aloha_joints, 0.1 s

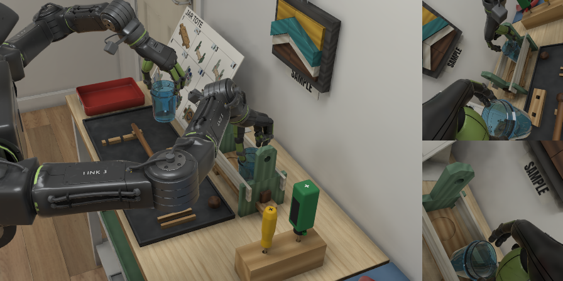R joints 93 20 -89 76 65 -63 27, 628 -35 148, 11 -16 -98, 85 52 1, 62, tips 15 7 124, 24 84 125, 6 85 125, -10 40 66, -21 39 59. L joints 90 59 -69 120 76 -78 24, 466 203 227, 10 12 -99, -83 56 -2, 59, tips 15 -9 124, 24 -82 125, 6 -83 125, -10 -42 56, -22 -42 51. Torso joints 379. Base. Camera 167 -993 916, 28 77 -57, 94 -33 2
[1.571, 1.037, -1.196, 2.091, 1.333, -1.360, 0.417, 0.61, 0.015, -0.009, 0.124, 0.024, -0.082, 0.125, 0.006, -0.083, 0.125, -0.010, -0.042, 0.056, -0.022, -0.042, 0.051, 1.618, 0.340, -1.560, 1.330, 1.141, -1.097, 0.479, 0.65, 0.015, 0.007, 0.124, 0.024, 0.084, 0.125, 0.006, 0.085, 0.125, -0.010, 0.040, 0.066, -0.021, 0.039, 0.059, 0.379, 0.000, 0.000, 0.000]

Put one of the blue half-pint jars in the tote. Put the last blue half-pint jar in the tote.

[1.584, 0.917, -1.215, 2.037, 1.281, -1.373, 0.479, 0.46, 0.016, -0.030, 0.122, 0.023, -0.071, 0.124, 0.006, -0.071, 0.123, -0.011, -0.043, 0.056, -0.022, -0.041, 0.051, 1.665, 0.391, -1.557, 1.425, 1.140, -1.117, 0.465, 0.59, 0.015, 0.014, 0.124, 0.024, 0.082, 0.125, 0.006, 0.082, 0.125, -0.010, 0.041, 0.066, -0.021, 0.039, 0.059, 0.378, 0.000, 0.000, 0.000]
